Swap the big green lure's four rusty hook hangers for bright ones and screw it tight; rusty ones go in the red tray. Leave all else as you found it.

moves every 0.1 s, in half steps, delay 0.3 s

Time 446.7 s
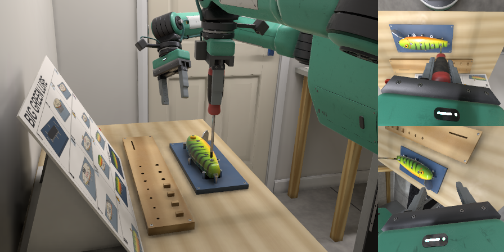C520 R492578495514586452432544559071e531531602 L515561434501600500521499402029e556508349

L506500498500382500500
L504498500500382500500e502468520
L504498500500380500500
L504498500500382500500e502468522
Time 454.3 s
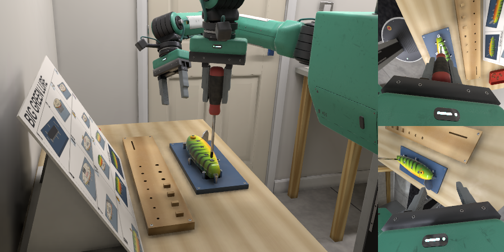C520 R492578495514586452432544559071e531531602 L515561435500600500402500518029e572470367

L504508498
L504510498
L504508498500508500500e481510512
L504506498500548500500e474524496
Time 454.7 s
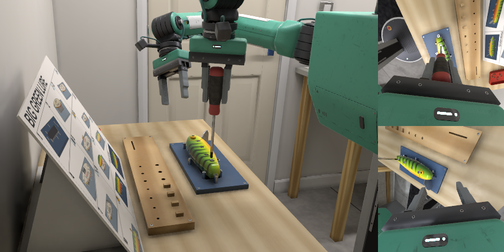C520 R492578495514586452432544559071e531531602 L515561435500600499402501518029e572470367

L504504498500594500500
L504504498500616500500e462554473
L504504496502618500500
L504504498502618500500e466554481
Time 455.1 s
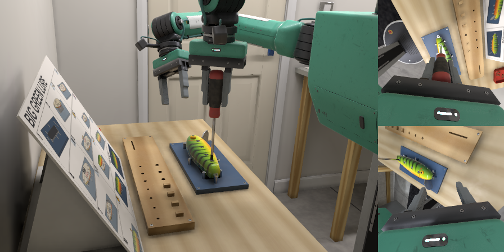C520 R492578495514586452432544559071e531531602 L515563435501600500403501525029e570471366

L504504498500620500500
L504504500500620500500e467552489
L504504498500620498500
L504504498500620498500e469548492
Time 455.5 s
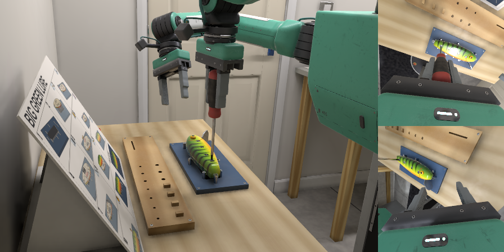C520 R492578495514586452432544559071e531531602 L515563435500600500464500593029e566481358

L504504498500620500500
L504504498500620500500e474546496
L504504498500620498500
L504504496500620498500e474542502
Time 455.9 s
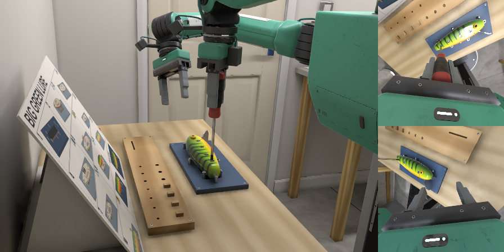C520 R492578495514586452432544559071e531531602 L515563435501600500540500592029e562491354

L504504496500620500500
L504504498500620500500e476538504
L502504498500620500500
L502504498498620498500e477538508
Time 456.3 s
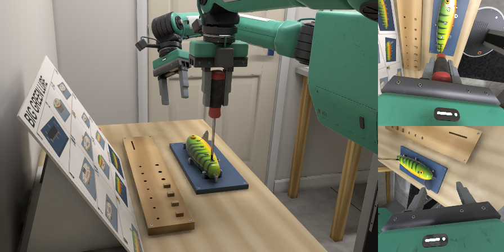C520 R492578495514586452432544559071e531531602 L515563435501600500599499515029e559499351

L502504498498620500500
L504504498500620500500e479534510
L504504498500620500500
L504504498500618500500e481530512
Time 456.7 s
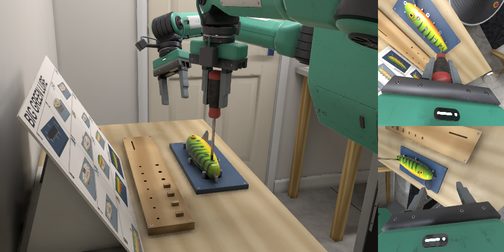C520 R492578495514586452432544559071e531531602 L515563435501600500574499432029e556506349

L504502498498610500500
L502496498498570500500
L502488498500518500500
L502488498500456500500e493484515
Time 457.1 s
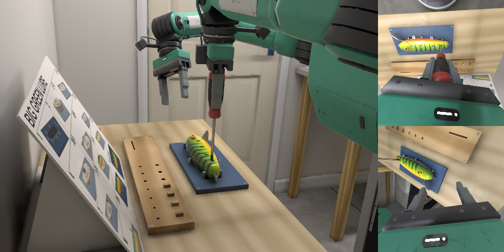C520 R492578495514586452432544559071e531531602 L515563435501600500505500400029e554512349

L504494498498408500500e497474514
L504498498500386500500
L504500498500382500500e499476514
L504500498500382500500
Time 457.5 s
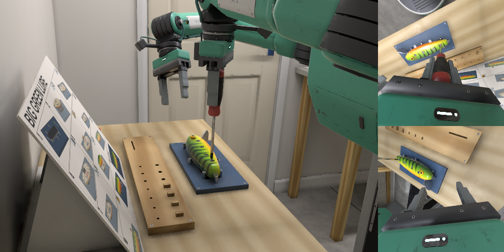C520 R492578495514586452432544559071e531531602 L515562435501600500470500405029e554513349

L504498498500382500500e501472514
L506500500500382500500
L506498500500380500500e501470518
L504500500500382500500
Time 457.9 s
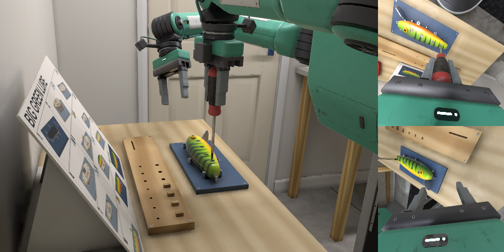C520 R492578495514586452432544559071e531531602 L515561434501600499560499420029e556507349

L504498498500382500500e502468520
L504500498500382500500
L504498500500382500500e502466524
L504500500500380500500
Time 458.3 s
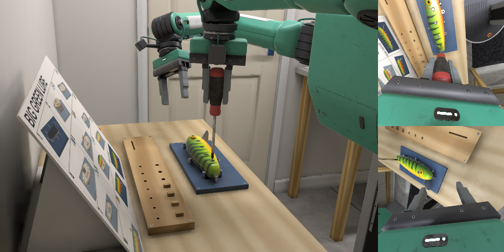C520 R492578495514586452432544559071e531531602 L516561434501600500600499497029e559500351

L504498500500380500500e504464528
L504500500500382500500
L502498500500382502500e503462534
L502498500500380502500
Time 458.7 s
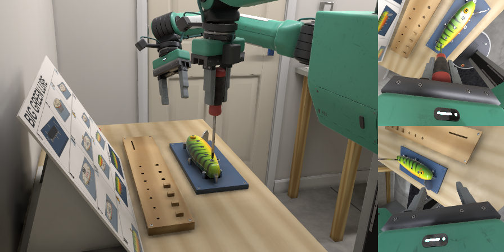C520 R492578495514586452432544559071e531531602 L516561434501600500565499576029e562491353

L502498500500382500500e505462540
L502500500500382500500
L502498500500382500500e506460546
L502498498500382502500
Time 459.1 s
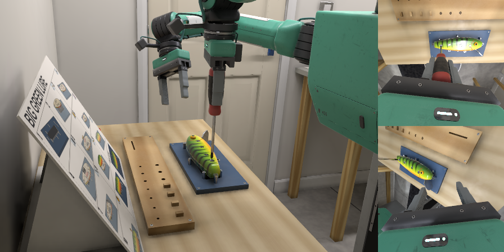C520 R492578495514586452432544559071e531531602 L516561435501600500481500598029e566482357

L502498498500390502500e506462550
L502500498500430500500
hold
hold
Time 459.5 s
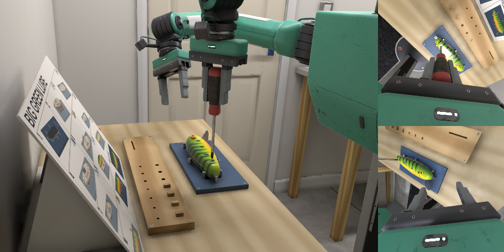C520 R492578495514586452432544559071e531531602 L515561435501600500418501557029e570472365

L504500498500500502500
hold
L504498498
hold
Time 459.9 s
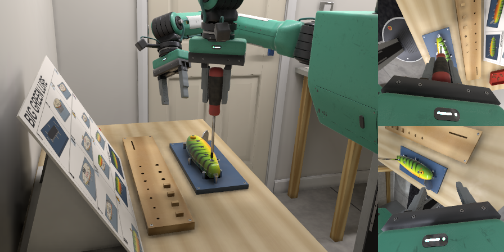C520 R492578495514586452432544559071e531531602 L515561435501600500402501518029e572469368

hold
hold
L502500498
hold
hold
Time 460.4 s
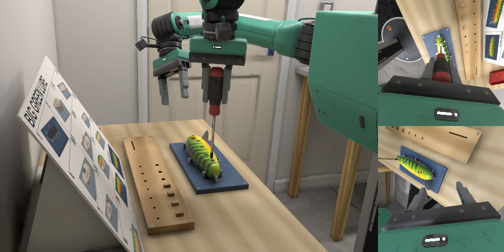C520 R492578495514586452432544559071e531531602 L515561435500600500402501518029e572468368

hold
L504504498
L504508498
L504508498
L504508498500508500500
L502506498500548500500
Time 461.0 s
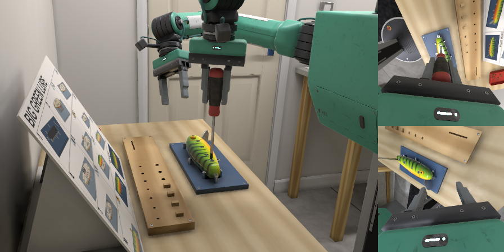C520 R492578495514586452432544559071e531531602 L515562435500600500402500518029e572469368

L502504496500592500500e466546479
L504504496500614500500
L504504498500620500500e464554477
L504504498500620500500
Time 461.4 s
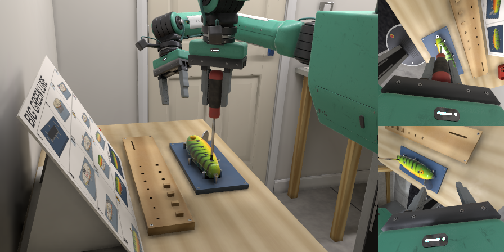C520 R492578495514586452432544559071e531531602 L515563435501600500409501542029e570471366

L504504498500620500500e466552483
L504504496500620500500
L504504498500620500500e469548491
L504504496500620500500
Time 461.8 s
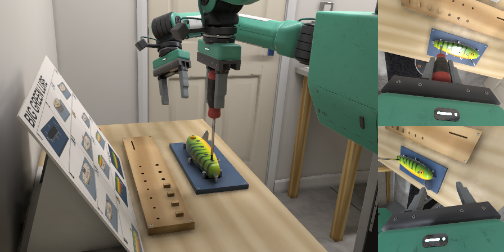C520 R492578495514586452432544559071e531531602 L515563435501600500475500597029e566481359

L504504498500620500500e472546496
L504504496500620500500
L504504496498620500500e472542500
L504504496498620500500
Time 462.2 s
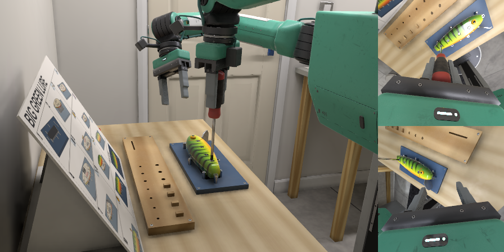C520 R492578495514586452432544559071e531531602 L515563435501600500559499580029e562490354

L504504498498620500500e474540504
L502504498498620500500
L502504498498620500500e477536508
L502504498500620500500
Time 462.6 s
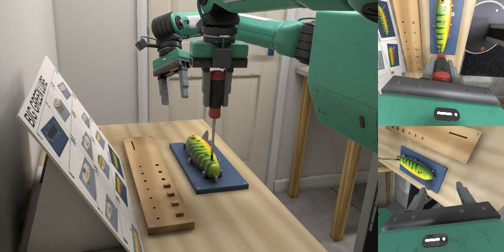C520 R492578495514586452432544559071e531531602 L515563434501600500599499515029e559499350

L504504498500620500500e479534508
L504504498500620500500
L504504498498618500500e479534510
L504504498498620500500
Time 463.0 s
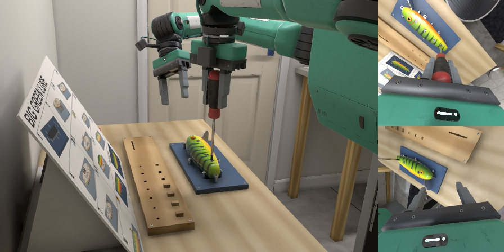C520 R492578495514586452432544559071e531531602 L515563434501600500574500433029e557506349

L504502498498612500500e481528512
L502496498498570500500
L502488498498518500500
L502488496498456500500e495484514
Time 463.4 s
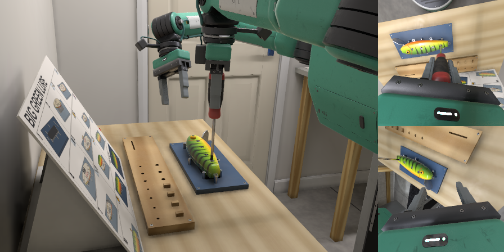C520 R492578495514586452432544559071e531531602 L515563435500600500483500401029e554512349

L504494498500406500500e499474514
L504498498500386500500
L504498498500382500500e499476514
L504500498500382500500
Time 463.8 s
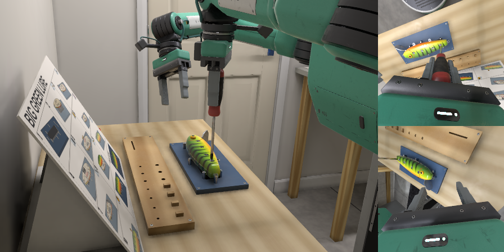C520 R492578495514586452432544559071e531531602 L515562434501600499488499401029e554512349

L504498498500382502500e501474514
L504500500500382500500
L506500500500382500500e499470518
L504500498500382500500
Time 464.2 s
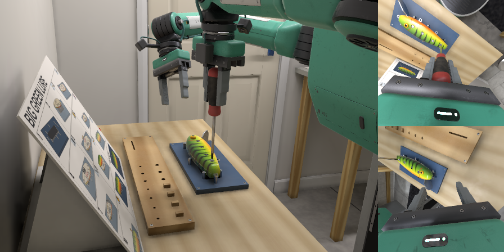C520 R492578495514586452432544559071e531531602 L515561434501600499569499428029e557506349

L504498500500380500500e503468518
L504500500500382500500
L504498500500382500500e504464524
L504498500500380500500
